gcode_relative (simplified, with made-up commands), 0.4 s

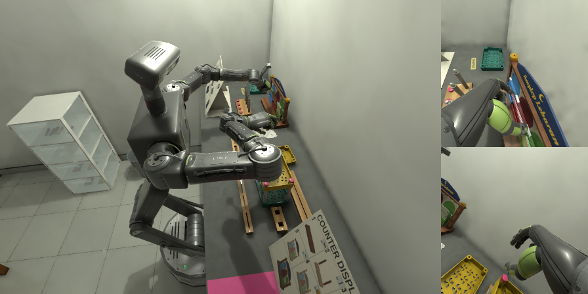R 459 73 280, 53 14 -83, 81 21 55, 39, tips 15 20 124, 23 74 125, 7 74 125, -10 40 66, -21 39 59. L 618 563 167, 67 -18 -72, -2 -97 23, 47, tips 15 -4 125, 15 -88 125, 6 -45 64, -10 -42 58, -22 -41 52. Base. Camera 228 -683 925, 1 72 -69, 99 -9 -8

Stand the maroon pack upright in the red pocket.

T1 G91 G1 X0.0 Y0.0 Z0.0 A0.0 B0.0 C0.0 S39.4
T2 G91 G1 X-0.6 Y5.3 Z-2.3 A0.0 B0.0 C0.0 S31.7
